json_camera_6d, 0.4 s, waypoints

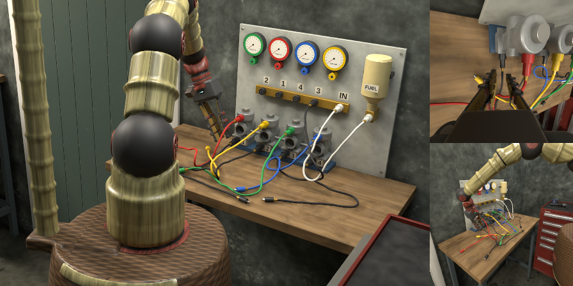R 24 -32 1789, 35 91 20, 80 -18 -57, 23. Base. Camera 746, 3 -92 -39
{"arm": {"position": [0.024, -0.032, 1.789], "rotation": [0.482, -0.363, 0.798, 0.803, -0.181, -0.568], "gripper": 0.023}, "base": [0.000, 0.000, 0.000]}

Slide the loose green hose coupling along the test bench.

{"arm": {"position": [-0.025, -0.064, 1.748], "rotation": [-0.073, -0.428, 0.901, 0.954, -0.292, -0.062], "gripper": 0.026}, "base": [0.000, 0.000, 0.000]}
